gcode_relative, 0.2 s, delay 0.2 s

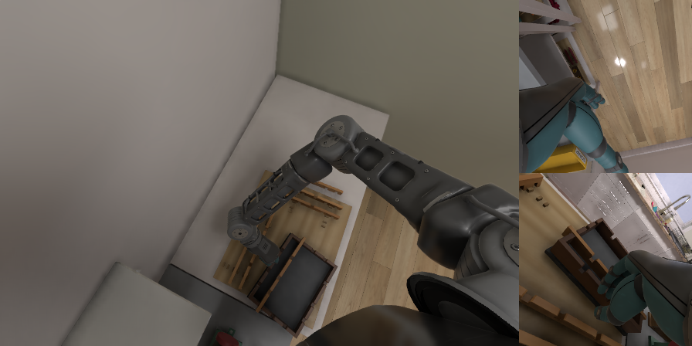R 228 -67 97, -8 22 -97, -89 -45 -2, 20, tips 15 29 124, 24 64 125, 7 64 125, -10 40 66. L -337 129 158, -62 72 -32, -32 13 94, 96, tips 15 12 123, 21 -106 124, 4 -106 125, -13 -107 122. Base. Head -35 69. Camera 206 -32 970, 30 -21 -93, -57 -82 0

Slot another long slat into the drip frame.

T1 G91 G1 X2.3 Y0.3 Z-10.5 A-0.1 B-0.1 C0.4 S19.9
